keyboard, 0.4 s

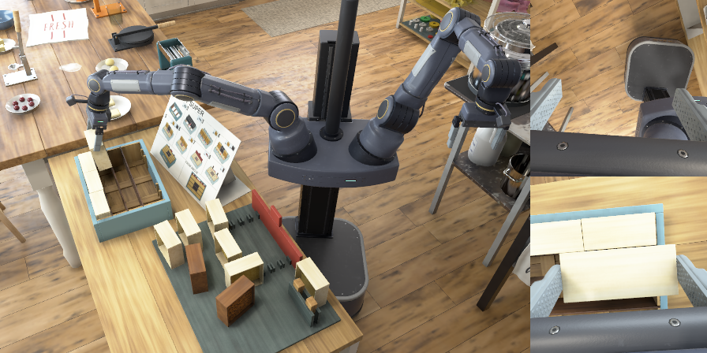R -582 1101 1322, -29 95 -13, -43 -1 90, 107. L 582 858 1025, 0 100 0, -100 0 4, 110. Base. Camera 1314, 1 70 72, 100 -2 0

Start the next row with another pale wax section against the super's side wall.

R> a1 f10 s1 x9
